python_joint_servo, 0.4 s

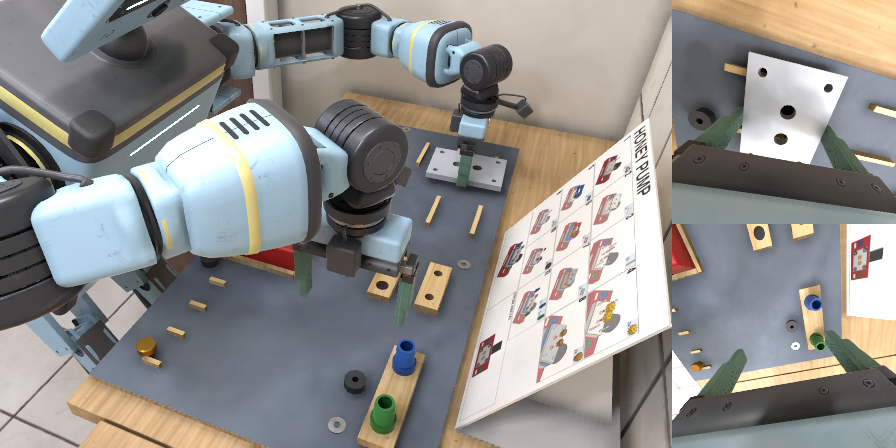R joints 144 31 -104 90 -68 90 -35, 533 -157 155, 0 0 -100, 100 2 0, 110. L joints 117 54 -87 81 89 -93 -150, 573 391 33, 0 0 -100, 5 -100 0, 104. Torso joints 397. Base. Camera 685 -585 626, -30 73 -62, 92 39 1
right.servo_j([2.506, 0.535, -1.822, 1.567, -1.182, 1.568, -0.610])
right.gripper.move(0.110)
left.servo_j([2.042, 0.940, -1.513, 1.413, 1.556, -1.619, -2.618])
left.gripper.move(0.104)
torso.move(0.397)
base.move(0.000, 0.000, 0.000)

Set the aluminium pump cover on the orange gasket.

right.servo_j([2.507, 0.536, -1.822, 1.568, -1.182, 1.568, -0.610])
left.servo_j([2.046, 0.941, -1.511, 1.414, 1.558, -1.626, -2.617])
left.gripper.move(0.098)
